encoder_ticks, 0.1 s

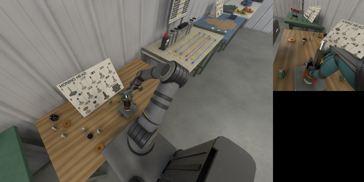R joints 89 44 48 114 8 59 -85, 314 -125 124, -33 33 -88, 70 71 1, 27, tips 12 12 104, 12 66 105, 5 37 53. Torso joints 577. Base. Camera -9 105 762, 42 -43 -80, -72 -70 0
3063,2548,2593,3346,2141,2723,1082,27,12,12,104,12,66,105,5,37,53,577,0,0,2048

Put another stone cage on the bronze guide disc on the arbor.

3064,2547,2594,3347,2142,2724,1082,30,12,10,104,13,68,106,5,37,53,577,0,0,2048
